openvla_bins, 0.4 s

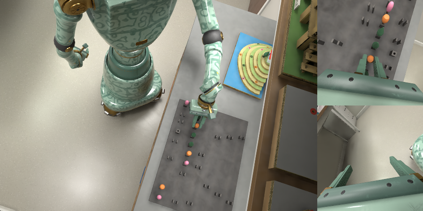R -513 -380 1596, -17 -61 77, 81 36 47, 110. L 172 86 1120, -17 75 64, -98 -18 -5, 20. Base. Camera 1945, 11 -34 -93

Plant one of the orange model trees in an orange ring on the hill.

128 128 128 128 128 128 255 131 120 109 128 127 128 42 128 128 128
